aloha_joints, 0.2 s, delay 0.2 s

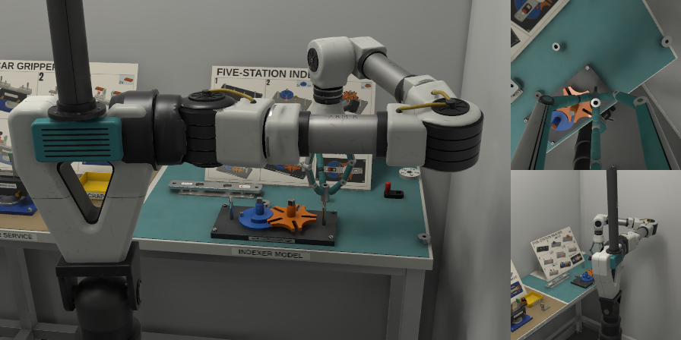R joints 88 106 -77 125 -85 95 9, 289 -435 105, 0 0 -100, -98 -19 0, 12, tips 0 -13 199, 11 6 199, -10 6 199. Torso joints 314. Base. Camera -999 -286 766, 90 0 -43, -1 -100 -2
[1.538, 1.846, -1.350, 2.183, -1.482, 1.660, 0.154, 0.07, 0.000, -0.013, 0.199, 0.011, 0.006, 0.199, -0.010, 0.006, 0.199, 0.314, 0.000, 0.000, 0.000]

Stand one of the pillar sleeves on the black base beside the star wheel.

[1.529, 1.849, -1.362, 2.186, -1.491, 1.642, 0.152, 0.00, 0.000, -0.004, 0.196, -0.003, -0.001, 0.194, 0.004, -0.002, 0.193, 0.314, 0.000, 0.000, 0.000]
